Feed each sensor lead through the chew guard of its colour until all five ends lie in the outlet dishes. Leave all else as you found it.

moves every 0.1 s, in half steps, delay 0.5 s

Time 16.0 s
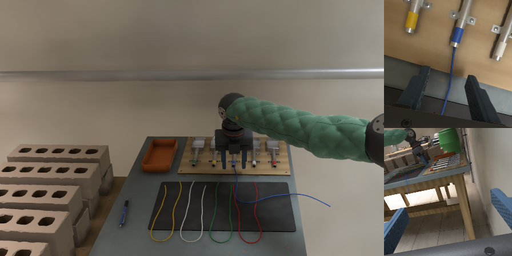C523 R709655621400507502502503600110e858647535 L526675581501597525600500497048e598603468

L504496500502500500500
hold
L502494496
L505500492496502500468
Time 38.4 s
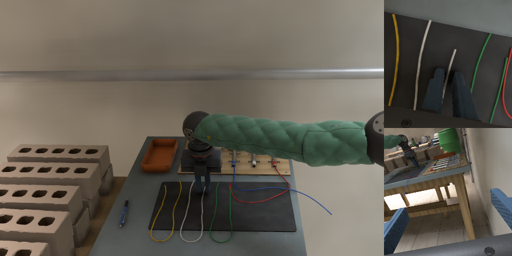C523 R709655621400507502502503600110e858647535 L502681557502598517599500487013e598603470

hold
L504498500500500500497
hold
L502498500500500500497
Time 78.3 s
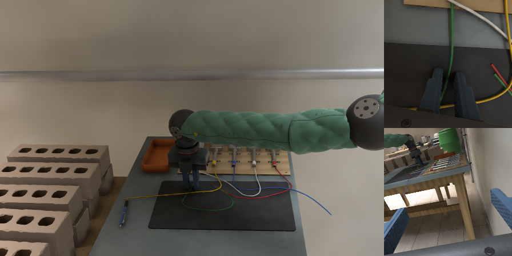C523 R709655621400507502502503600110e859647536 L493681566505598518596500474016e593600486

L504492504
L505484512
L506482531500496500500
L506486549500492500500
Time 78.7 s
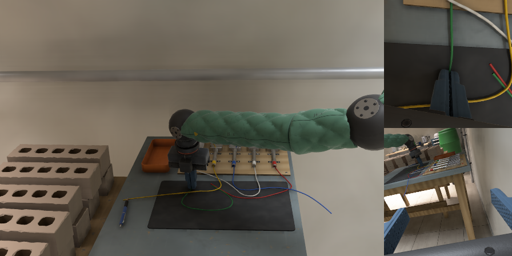C523 R709655621400507502502503600110e859647536 L493681566505598518596500474001e593601486

L507492563500490500500e495496564
L505492567500490500500e495492570
L503496564500490500500
L500496554500492502500
L501496544500492502500
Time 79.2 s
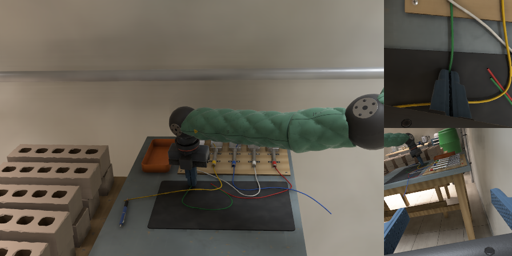C523 R709655621400507502502502600110e859647536 L494680571505598518597500475001e593601490

L499496536
L502496524500496500521
hold
hold
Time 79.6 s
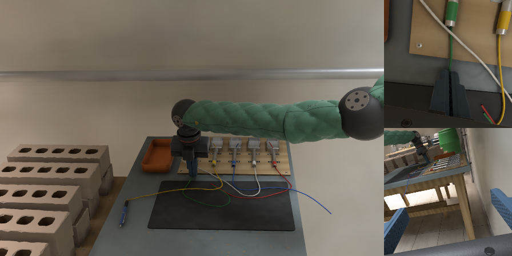C523 R709655621400507502502503600110e859647536 L494679582504598519598500482001e593600499

hold
hold
hold
L502496500
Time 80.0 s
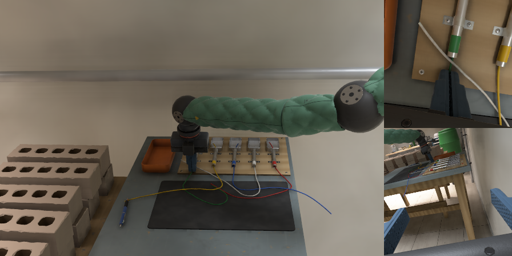C523 R709655621400507502502503600110e859647535 L494680591503598518599500486001e593599507

hold
hold
hold
L503482488502500500504
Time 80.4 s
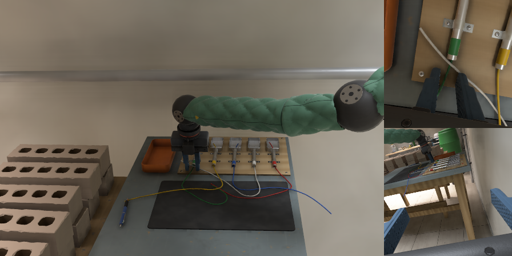C523 R709655621400507502502503600110e859647535 L494680591503598519599500486022e593599507

L506470478502500500526
L520456471504498500500
L542450475506498498500
L562458473506498498500
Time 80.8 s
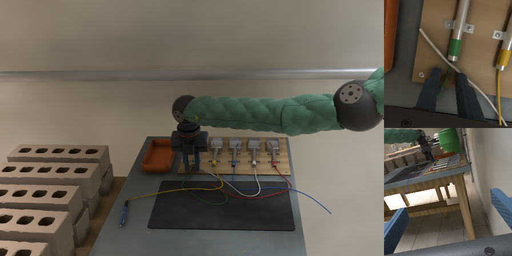C523 R709655621400507502502503600110e859647535 L494680591503598519599500486022e593599508

L582470476506500498500
L594484477504500498500e523518411
L602492478504500498500e525514412
L604496478504500498500
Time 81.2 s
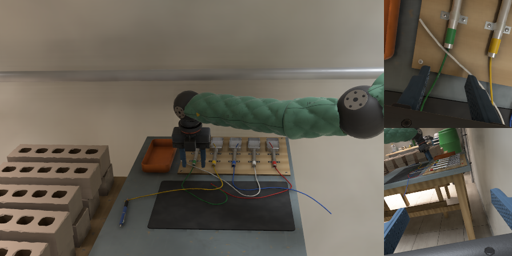C523 R709655621400507502502503600110e859647535 L496674587502598520599500487048e593600500

L600498477504498498500
L594508477504498498500
L586518478504500498500
L565520485504500498500
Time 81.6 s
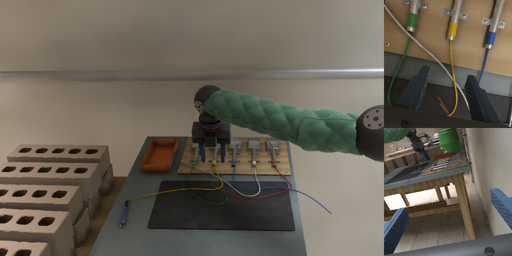C523 R709655621400507502502503600110e859647536 L515669581502597524599501487048e598604474

L547518490
L525510494
hold
hold
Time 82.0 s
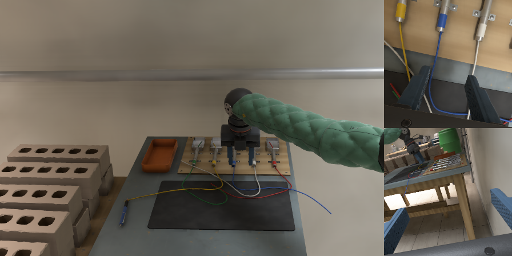C523 R709655621400507502502503600110e859647536 L534671577502596527599501488048e604606458

hold
L506504478496492500468
L511514459488486501500
L514522445484482501500
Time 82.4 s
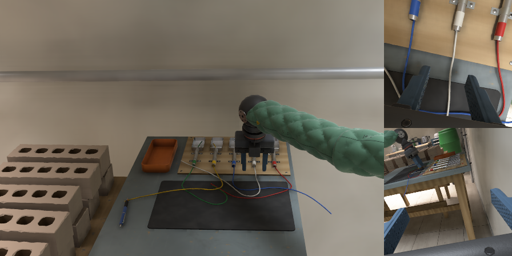C523 R709655621400507502502503600110e858647536 L540673575503596528599500488048e607608454

L514524447484480501500e504492480
L511524463
L503518486496496500500
L502510498
hold
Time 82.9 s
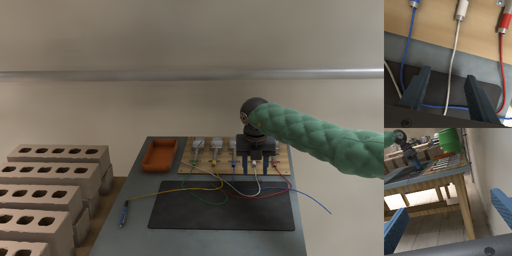C523 R709655621400507502502503600110e859647536 L541676570501597523600500495025e608607450

hold
L502496500500500502484
hold
L504496498500500500500
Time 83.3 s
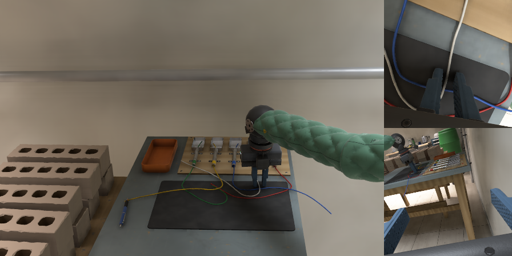C523 R709655621400507502502502600110e858647536 L543681563500598517600500502016e608606448

hold
hold
L502496500
L502492506
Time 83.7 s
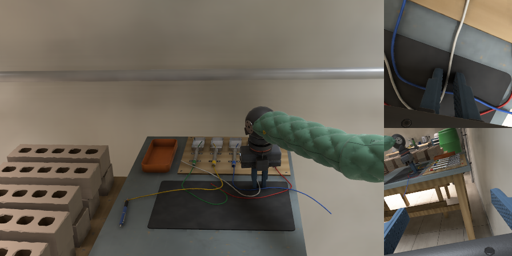C523 R709655621400507502502503600110e858647536 L542681564499599517600500503016e608607449

L501484514
L500482530500504500500
L496488550500508500500
L495494562500510500500
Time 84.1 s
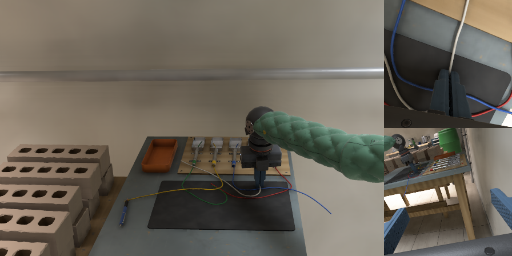C523 R709655621400507502502503600110e858647536 L543681564500599517600500503002e608607448

L499498564500510500500
L501496560500508502500
L504496554500508502500
L503496542500506502500
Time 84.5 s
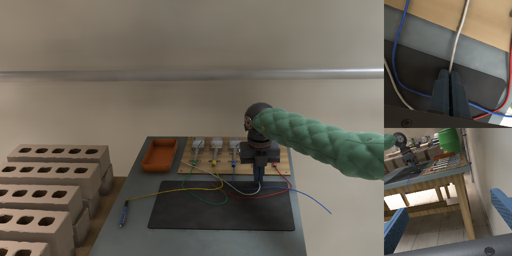C523 R709655621400507502502502600110e858647536 L542679568500599517600500501002e608607451

L503498534502506500500
L504498524502504500521
hold
L502496502
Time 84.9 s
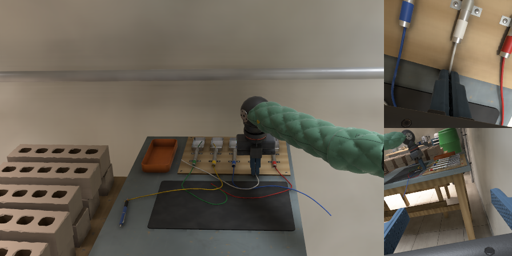C523 R709655621400507502502503600110e859647536 L542680583501599516600500493002e606611466

hold
hold
hold
hold
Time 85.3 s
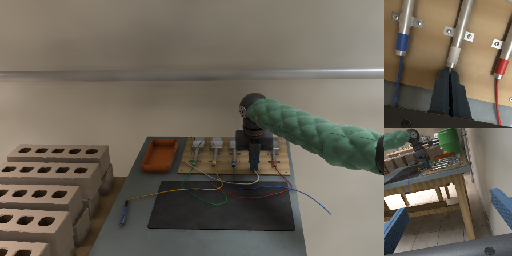C523 R709655621400507502502503600110e859647536 L542680588501599517600500491016e606613471

hold
L503484488504502498503
L502468478508504499518
L500444476514506497500e493478459
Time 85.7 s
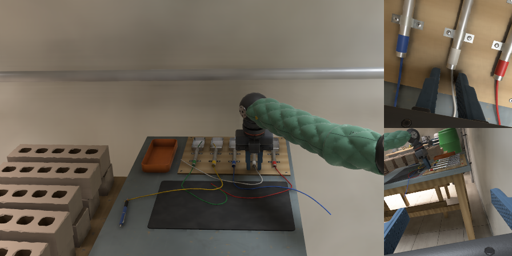C523 R709655621400507502502503600110e859647536 L542680588501599517600500491023e605613471

L501424488520510496540e493476459
L497412508527512494540e492482477
L492408529529512494540
L486408551531514494529
L481412565531514494500
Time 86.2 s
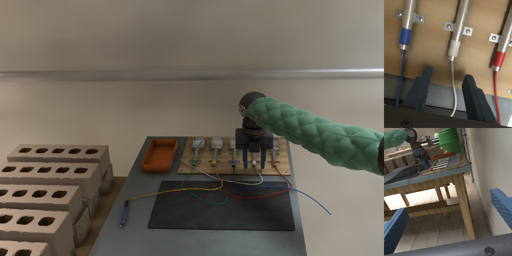C523 R709655621400507502502503600110e859647536 L541674585503597523599499488041e605610465

L481414569529512494500
L483418565527512494500
L486432551522510496500
L491452533516506497500
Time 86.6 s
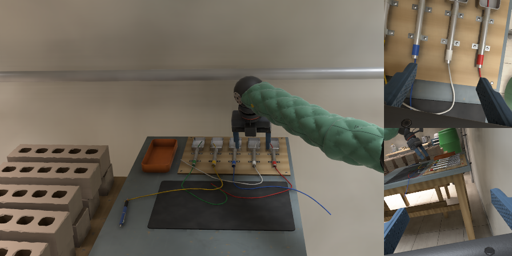C523 R709655621400507502502502600110e859647536 L540658589509592538598499480081e604607461

L497474516510504499500
hold
L504496500500500500500
hold
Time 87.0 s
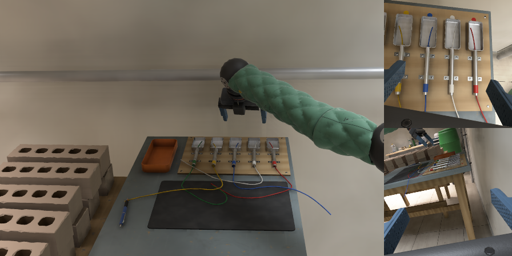C523 R709655621400507502502503600110e859647536 L535641603518581556595499470110e601608472

hold
hold
hold
hold
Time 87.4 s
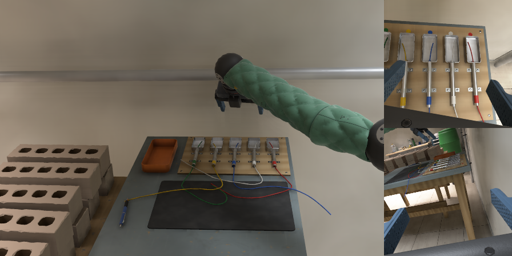C523 R709655621400507502502503600110e859647536 L534638605519579559595500469110e601609474

hold
hold
hold
hold
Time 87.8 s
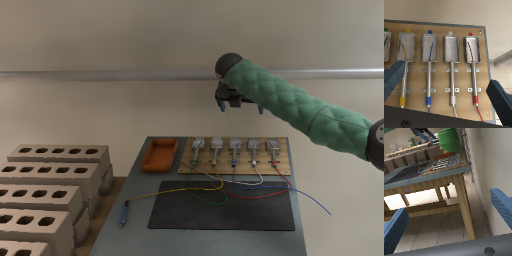C523 R709655621400507502502503600110e859647536 L535638606519579558595500469110e601609475

hold
hold
hold
hold
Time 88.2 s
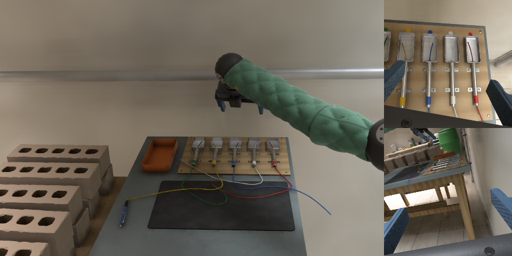C523 R709655621400507502502503600110e859647536 L535638606519579558595500469110e601609475

done
